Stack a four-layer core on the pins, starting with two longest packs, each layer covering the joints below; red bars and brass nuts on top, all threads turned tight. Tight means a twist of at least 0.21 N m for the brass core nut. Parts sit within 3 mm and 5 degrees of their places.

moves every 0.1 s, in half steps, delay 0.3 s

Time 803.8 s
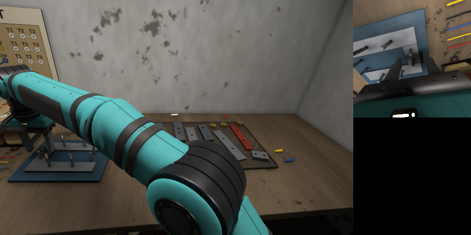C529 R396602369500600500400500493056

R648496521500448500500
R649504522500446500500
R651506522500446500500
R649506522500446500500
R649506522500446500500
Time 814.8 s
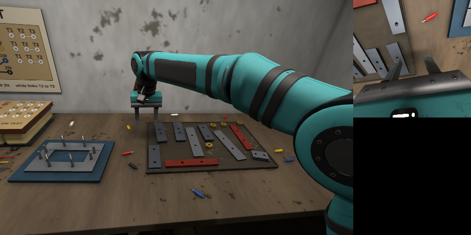C529 R479596408499600499402499482056

R522526513
R508514504
hold
hold
hold
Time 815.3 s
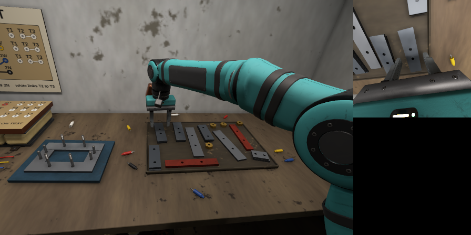C529 R490603416500600500402500479056

hold
R501504497
R501512497
R504528499
R504538499
R504538499
R501528497
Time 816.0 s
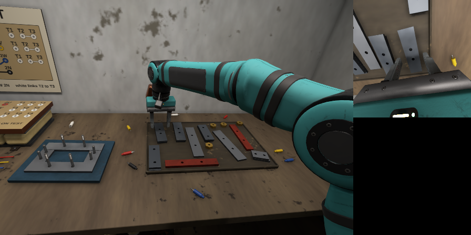C529 R490604416500600500402500479056

R501514497
hold
hold
R502498499501500502460
R502498499501500502460
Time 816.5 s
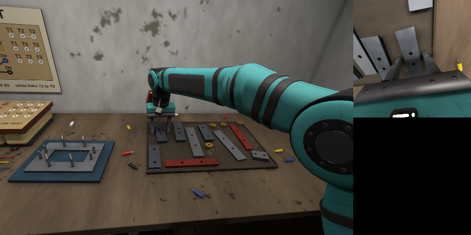C529 R490611416500600500402500479056

R502496499500500500460
R501496497500500500490
R501494497500500500490
R501486497500500500490
R501472497
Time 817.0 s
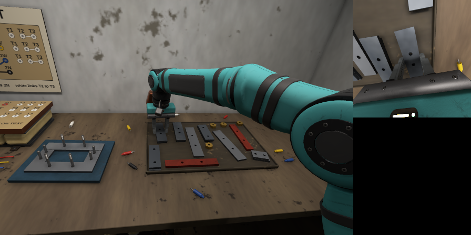C529 R490611416500600500402500479039

R499444496
R493416492
R470396481
R442394468501502502500
R411414454500504500500
R390442442500506500500
